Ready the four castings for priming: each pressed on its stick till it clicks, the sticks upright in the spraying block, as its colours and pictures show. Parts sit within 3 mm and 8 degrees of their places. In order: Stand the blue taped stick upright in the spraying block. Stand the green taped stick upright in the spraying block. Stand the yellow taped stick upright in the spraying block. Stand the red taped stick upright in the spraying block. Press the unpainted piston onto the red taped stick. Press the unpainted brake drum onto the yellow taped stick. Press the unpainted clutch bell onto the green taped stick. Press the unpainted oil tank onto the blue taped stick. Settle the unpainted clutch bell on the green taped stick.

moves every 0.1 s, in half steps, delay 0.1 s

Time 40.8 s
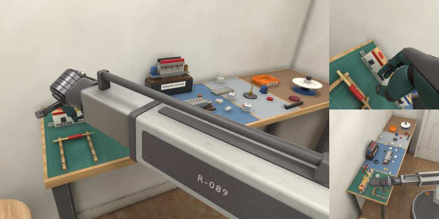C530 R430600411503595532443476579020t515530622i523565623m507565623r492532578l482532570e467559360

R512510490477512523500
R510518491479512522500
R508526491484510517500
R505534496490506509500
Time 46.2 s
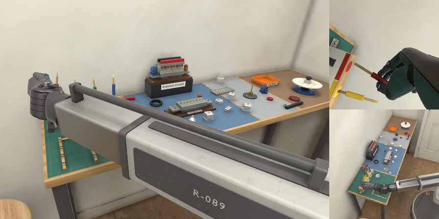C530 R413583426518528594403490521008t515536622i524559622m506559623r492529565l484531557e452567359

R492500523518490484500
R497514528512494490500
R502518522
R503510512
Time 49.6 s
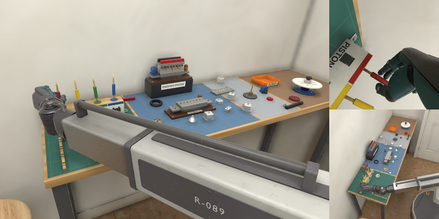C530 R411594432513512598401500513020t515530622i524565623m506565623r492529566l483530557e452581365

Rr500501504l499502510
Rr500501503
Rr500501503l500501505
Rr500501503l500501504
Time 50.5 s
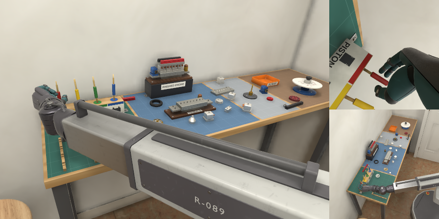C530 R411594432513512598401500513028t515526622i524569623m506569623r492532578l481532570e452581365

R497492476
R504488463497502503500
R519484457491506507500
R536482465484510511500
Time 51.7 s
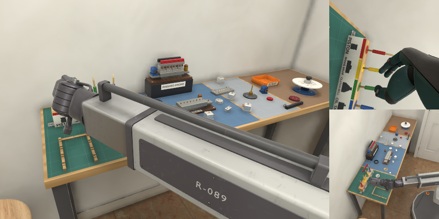C530 R435587421526551582409484539028t515526622i524569623m506569623r492532578l481532570e469563356

R563486501476518517500
R565486500474518518500
R565488500474516518500
R563486503476516517500
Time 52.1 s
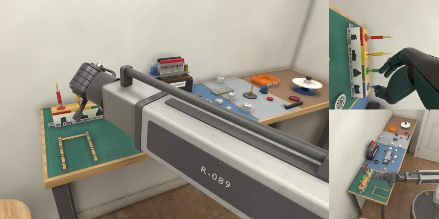C530 R450585420527570566418481554028t515526622i524569623m506569623r492532578l481532570e479554357

R563486503476518517500
R565488502474518518500
R567488502474518518500
R565488502474518518500
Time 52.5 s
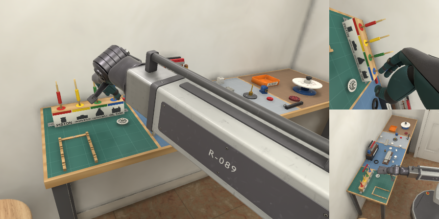C530 R464582419524585548429482568028t515526622i524569623m506569623r492532578l481532570e491547361

R565488502474518518500
R567490502474518518500
R567488502474518518500
R565494502474518518500
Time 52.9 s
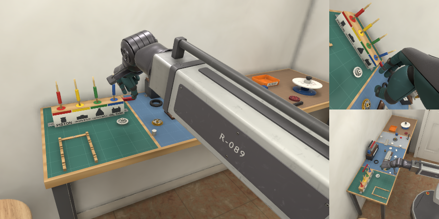C530 R478580418516595527441487580028t515526622i524569623m506569623r492532578l481532570e504541365

R565504502476516517500
R563528501477516515500
R552558502479514514500
R538578502486510510500
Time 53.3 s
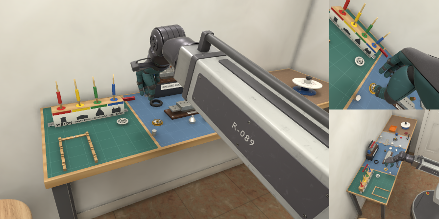C530 R491582418505600507453496588028t515526622i524569623m506569623r492532578l481532570e517539370

R519584503493504504500
R507572502
R502548501
R502526501
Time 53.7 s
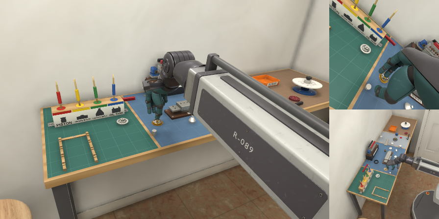C530 R496600418500600500457500590028t515526622i524569623m506569623r492532578l481532570e522552372

R502510501
hold
hold
R502516499
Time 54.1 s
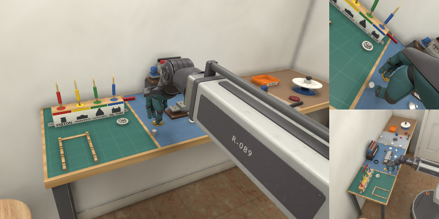C530 R496603417500600500457500590028t515526622i524569623m506569623r492532578l481532570e523555372

R502534499498502501500
R502542499
R502544499
R502538499
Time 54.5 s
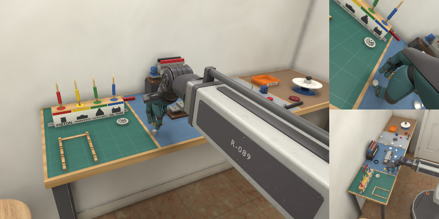C530 R497611417500600500457500590028t515526622i524569623m506569623r492532578l481532570e523562371

R502532499
R501516502
hold
R502500501
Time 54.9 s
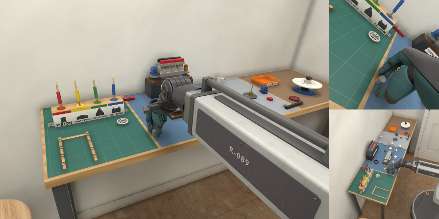C530 R496616417500600500457500590028t515526622i524569623m506569623r492532578l481532570e523565371

R502500501
Rt500502500i500497500m500498500
Rt500505500i500493500m500494500
hold
Rt500505500i500494499m500494500
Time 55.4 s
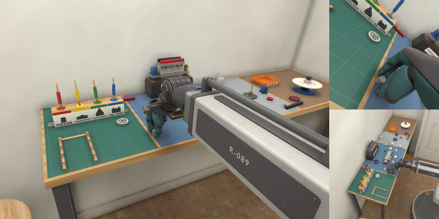C530 R497616417500600500457500590023t515528622i524566623m506567623r492532578l481532570e523565371

Rt500504500i500495499m500494500
Rt500504500i500496499m500494500
Rt500504500i500499500m500494500
Rt500499500m500499500
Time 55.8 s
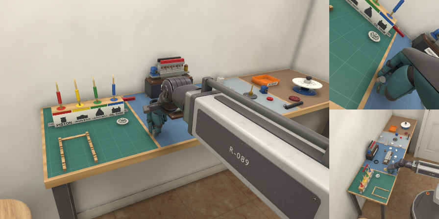C530 R497616417500600500457500590011t515533622i524559622m506559623r492532578l481532570e523565371

Rt501505498i499502500m500497498l501500500
Rt501513495i499498499m500493496r500499496l501499497
R501498502l502499496
R501484502t500509497m499494497r500499496
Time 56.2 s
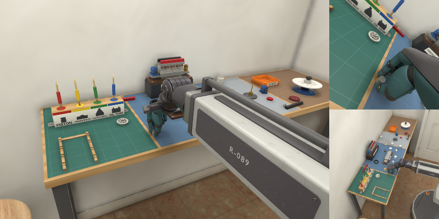C530 R497616417500600500457500590010t515534622i523560622m506558623r492531577l482532570e523565371

R502466501t500510496i499496499m499493497r500499496l502500496
R502446501t501512495i499495499m499492496r500499496l501499496
R501424502t501513495r500499496l501499496
R501410502t500513495i499494498m500491496r500499496l501499496
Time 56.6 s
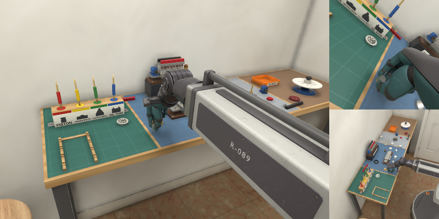C530 R497609417500600500457500590008t516536621i523560622m506558623r492530572l483531564e523559371

R497404503t500515494i499492498m500490496r500499496l501500496
R483406507t500517493i499492498m499490495r500499496
R466412512m499489495r500499496l500500498
R442426516i498492498r500500496l500501498
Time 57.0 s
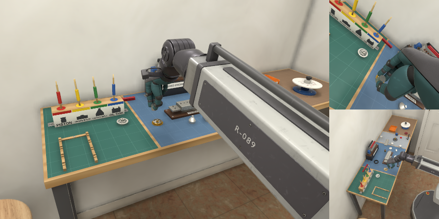C530 R495588417500600500457500591007t516536621i524560622m506557623r492529568l484530559e521543372

R422446520
R411464523
R407478524t501518493m499490495r499500498
R405484525
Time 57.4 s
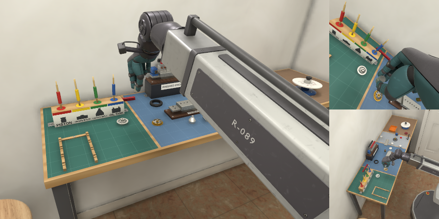C530 R479575421500600499457501591007t515536621i523559622m506557623r492529565l483531557e506531378

R405486525
R407486524
R405484525t500514494i499494498m500492496
R405484525t500516493i499493498m500491496
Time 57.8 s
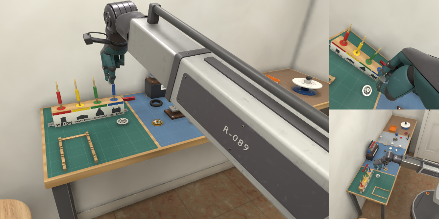C530 R457571426500600499457501590007t515536621i523559622m506557622r492529564l483531556e487528384

R407486524502498501500t500518493i499492498
R407486524
R408488522t500517493m500490495
R415496522
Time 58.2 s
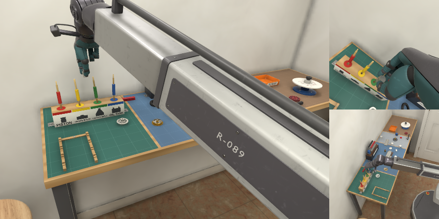C530 R435568431500600500457500590007t515536621i523559622m506557623r492529564l483531556e467524390

R424504519
R444508516
R463510510
R485508504
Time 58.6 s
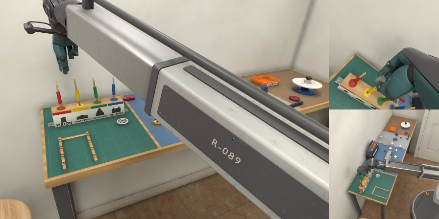C530 R418569435500600500457500590007t515536621i524559622m507557623r492529564l483531556e451524395

hold
R502500501
hold
R500500500
R486506496
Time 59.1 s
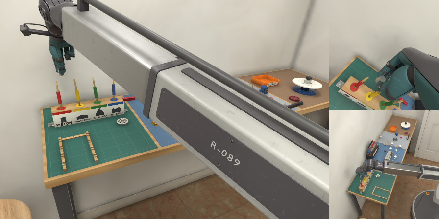C530 R416570436500600500457500590007t515536621i524559622m507557623r492529564l483531556e449526396

R474512491
R476514490
R486514494
R496510499
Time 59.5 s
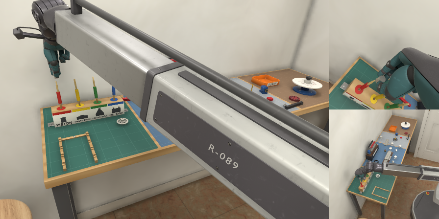C530 R412572434500600500457500590007t515536621i524559622m507557623r492529564l483531556e445528394

R501506504
R504506505
R504506505
R501506504
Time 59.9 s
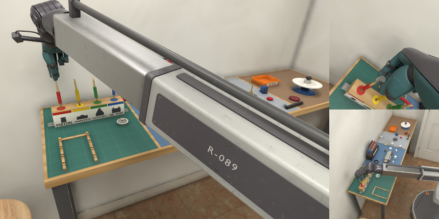C530 R411574434500600500457500590007t515536621i524559622m507557623r492529564l483531556e445529394

R501504504
R502502501
hold
hold
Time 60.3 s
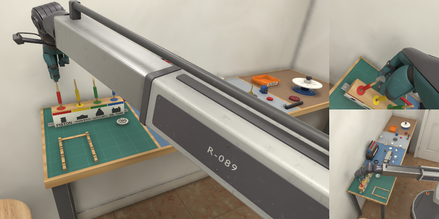C530 R411575435500600500457500590007t515536621i524559622m507557623r492529564l483531556e445530395

hold
R502500499
R502502499
R503504497
R505504495
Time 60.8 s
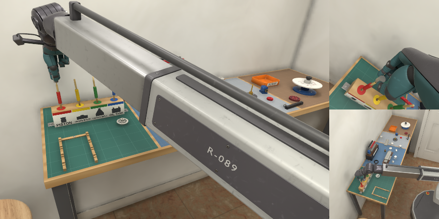C530 R411576434500600500457500590007t515536621i524559622m507557623r492529564l483531556e445531394

R503506495
R502508499
R502508501
R502508501
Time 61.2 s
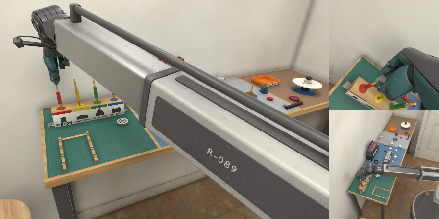C530 R411577433500600500457499590007t515536621i524559622m507557623r492529564l483531556e445532393

R501508502500500500500
hold
hold
R501500502t502518493
R501492502
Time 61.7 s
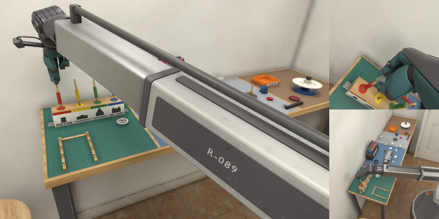C530 R411577433500600501457499590007t515535621i524558622m507557622r492529564l483531556e445532393

R502488501502500506500
R504484501503500512500
hold
R502496501501500504500
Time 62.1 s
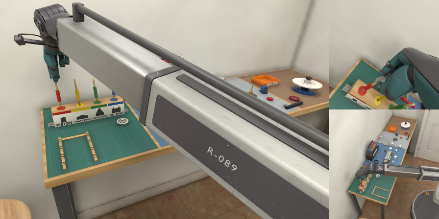C530 R411575433495600502457496590007t515535621i524558622m507557622r492529564l483531556e447531392

hold
hold
R502506501t501516494i499494498m499492496
R502512501t500512496i499496499m499493498
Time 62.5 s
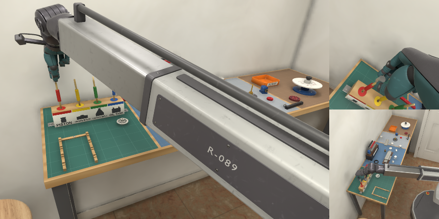C530 R411575433494600502457495590007t515535621i524558622m507557622r492529564l483531556e448532392

R501510502t500510497i499498499m499495498
R501506502t500508497i499499499
Rt500507498i500499500m500496498
R502500501t500505498
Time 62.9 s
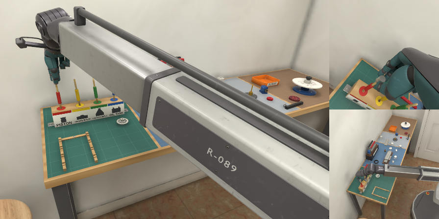C530 R411577433494600502457495590008t515535622i523560622m506557623r492529564l483531556e448533392

Rt500504499m500497499l501500501
Rr500501499l501500502
Rt499503499i499499500
Rt500501500i499500500m500499500r500500499l500500501
Rt500500499i500501500m500501500r500499500l500500499
Rt500499500
Ri501501501m500501500
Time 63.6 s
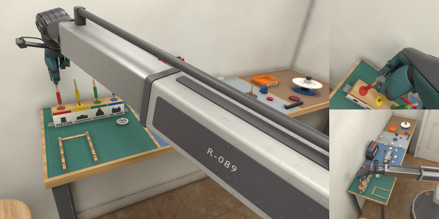C530 R411577433494600503457495590011t515534622i524561623m506558623r492529565l483531557e448533392

Rt500499500i500502500m500502500
Rt500497500i500503501m500504500
Rt500494500i500506500m500509500r500500503l500500502
Rt500491500i500509500m500511500l500500508
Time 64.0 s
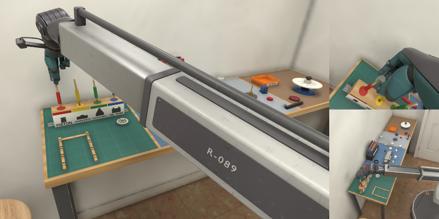C530 R411577433494600502457495590016t515532622i524563623m506561623r492528565l483531556e448533392

Rt500489500i500511500m500512500r499502507l500501510
Rt500488500i500511499m500511499r499503507l500501509
Rt500492500r499502506l500501505
Rt500496500m500504500r500501503
